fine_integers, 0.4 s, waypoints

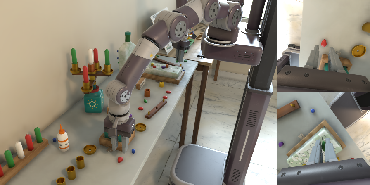R 293 -128 113, 1 0 -100, -86 51 -1, 13. L 303 654 62, 0 0 -100, 100 5 0, 28. Base. Camera -3 1253 659, 32 -81 -49, -92 -38 2
29310,-12753,11290,-15539,27225,-35,1301,30299,65396,6217,21653,22733,-71,2761,0,0,0

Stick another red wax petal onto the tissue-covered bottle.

29299,-12751,11284,-15542,27226,-34,827,30758,65570,6137,21650,22765,60,2761,-7,4,-1
